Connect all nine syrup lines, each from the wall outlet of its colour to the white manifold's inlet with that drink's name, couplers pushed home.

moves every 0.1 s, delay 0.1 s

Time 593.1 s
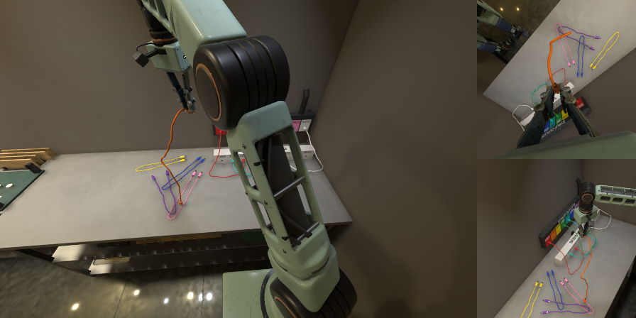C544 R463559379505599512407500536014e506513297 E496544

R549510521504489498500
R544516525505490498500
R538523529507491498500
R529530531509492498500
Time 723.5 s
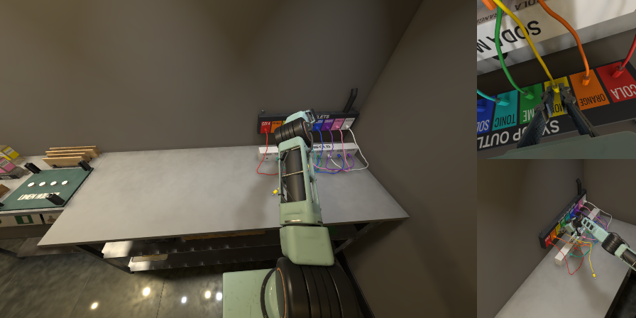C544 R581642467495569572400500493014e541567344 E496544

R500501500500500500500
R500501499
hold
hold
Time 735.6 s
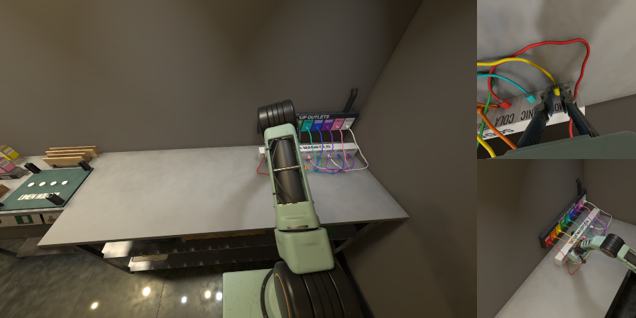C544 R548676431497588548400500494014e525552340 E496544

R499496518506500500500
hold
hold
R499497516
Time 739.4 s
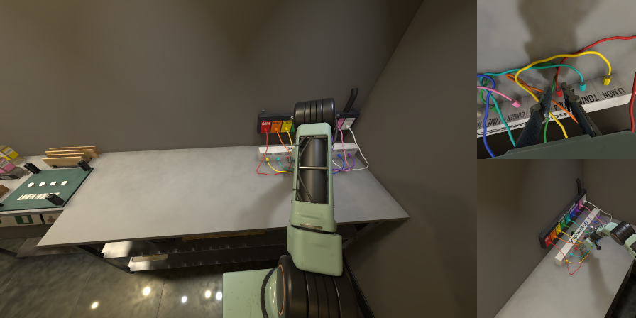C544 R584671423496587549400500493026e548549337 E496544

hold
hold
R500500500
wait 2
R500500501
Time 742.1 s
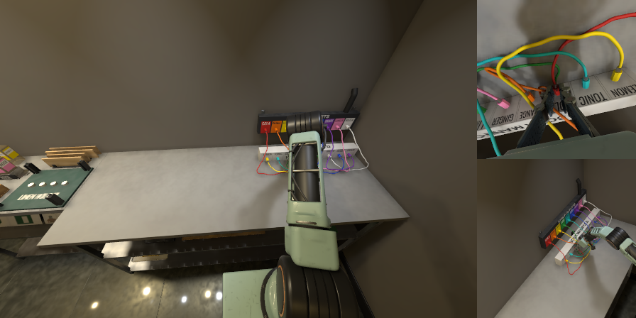C544 R583676433496587550400500492014e547559341 E496544

R500498502
R500497504501499500500
R500496508502499500500
R500495512503500500500
R499495515
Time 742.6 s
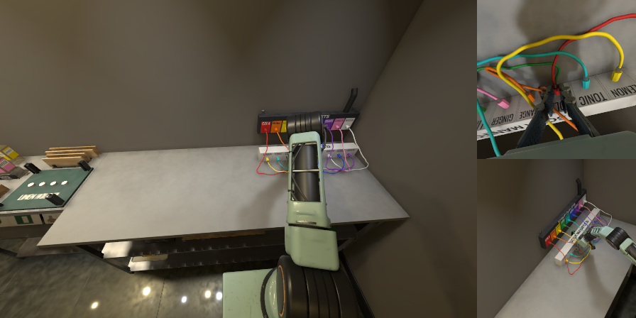C544 R583676433495587549400499491014e547560342 E496544

R499495517505500500500
hold
R499495517
R499495517
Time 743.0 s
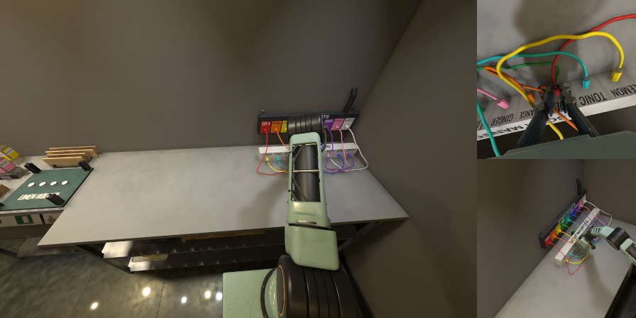C544 R583676434494587549400499491014e547561342 E496544

hold
hold
R499497516504501499500
R499499514
R499499509502501499500
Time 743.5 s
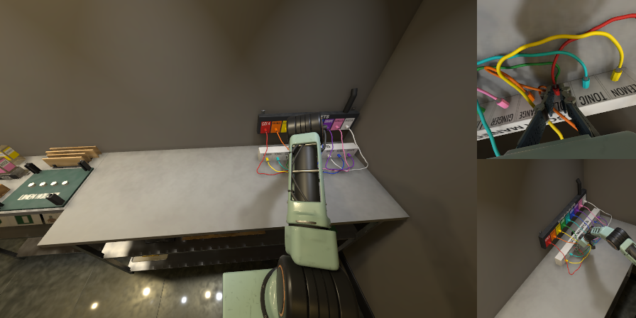C544 R583676434495587549400499491014e547561342 E496544

R500499504500501499500
R500500501
R500500499500500500500
hold
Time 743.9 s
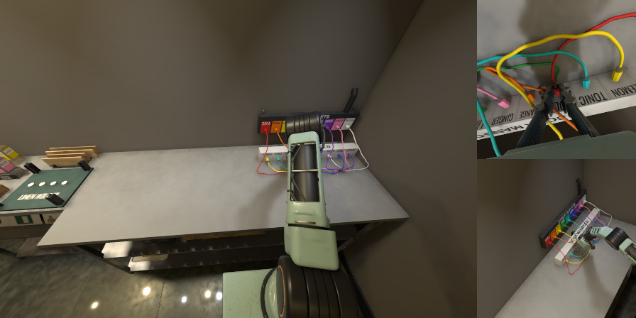C544 R583676433496587549400500492014e546560341 E496544

hold
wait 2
R500500499500500500515
hold
hold
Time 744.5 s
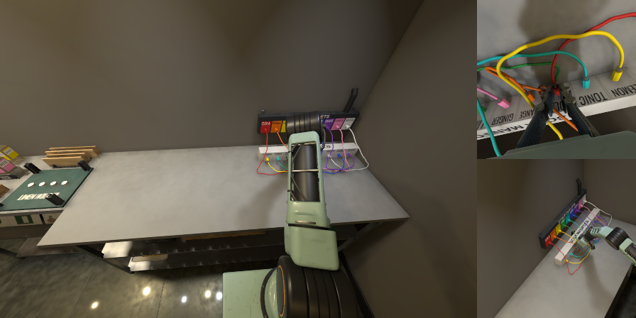C544 R583676433496587549400500492021e546560341 E496544

hold
R500500500
hold
R501494496
R501484489
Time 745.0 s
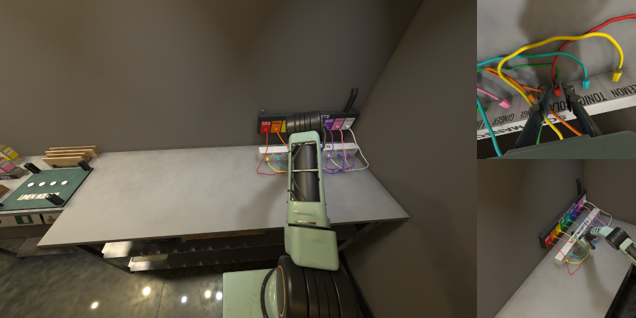C544 R583676432496587549400500492029e546558341 E496544

R502472482e494471489
R502463477
R501459473499500500500
R502459470
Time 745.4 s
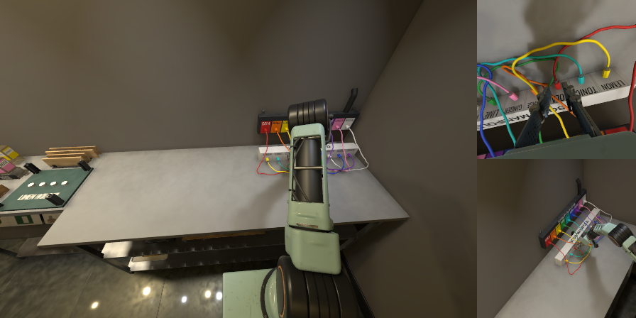C544 R584663424496587549400500492029e544543334 E496544

R502459469
R502460467
R502461466498500501500
R502463466
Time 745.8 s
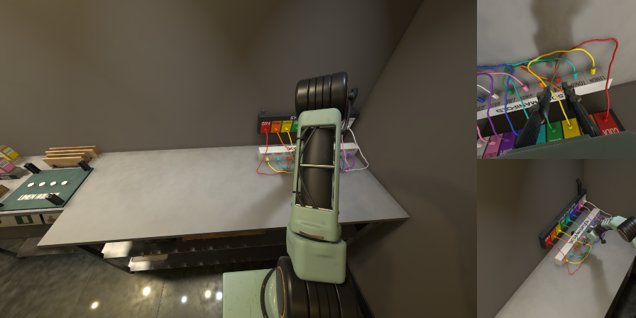C544 R585645411497587549400500493029e542527322 E496544

R502468470e490476475
R502476476498500500500e491483481
R501486485
R501495494
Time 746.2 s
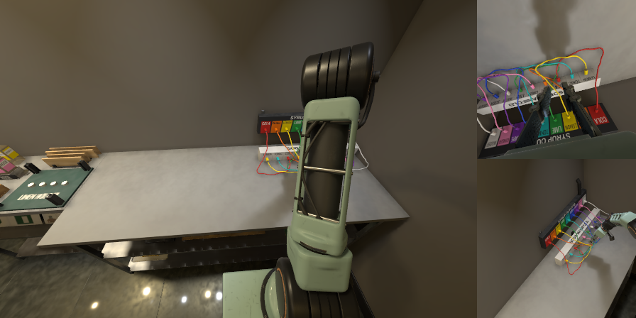C544 R586632399497588547400500493029e539518313 E496544

hold
R500500501500500500500
hold
hold
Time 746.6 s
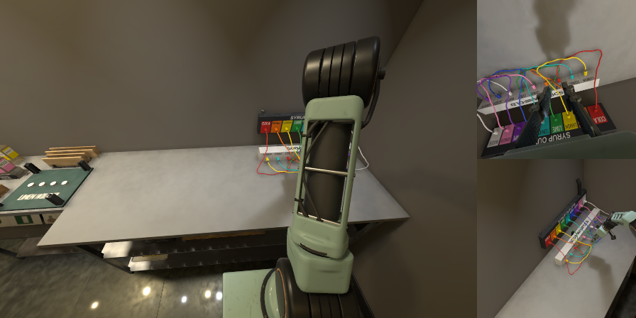C544 R586631398497588547400500493029e539518312 E496544

hold
hold
hold
hold
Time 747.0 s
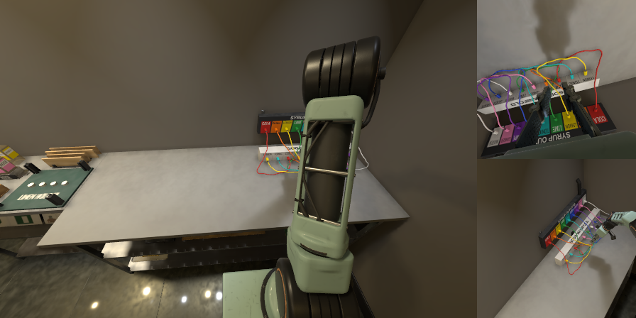C544 R586631398497588547400500493029e539518312 E496544

hold
hold
hold
hold
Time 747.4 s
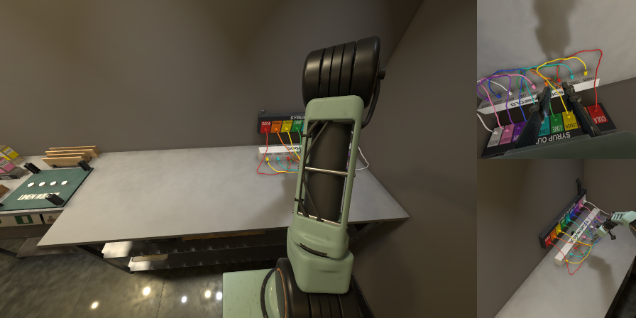C544 R586631398497588547400500493029e539518312 E496544

done
